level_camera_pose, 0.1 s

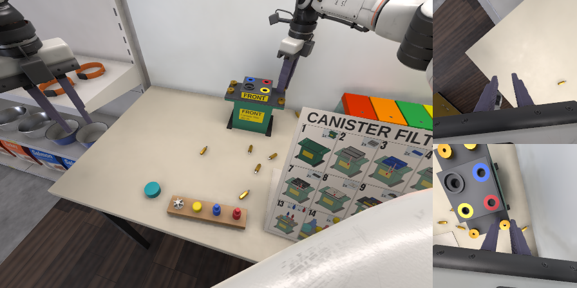R 233 356 581, -2 100 2, 66 0 75, 24. L -332 295 329, 0 100 0, 72 0 69, 34. Base. Head -23 49. Camera 510, 0 75 66, 100 0 0
R558589395498600502566500575024 L417574332500600500572500569034 B500500500 E500500

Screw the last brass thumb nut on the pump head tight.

R558589396499600502568499574000
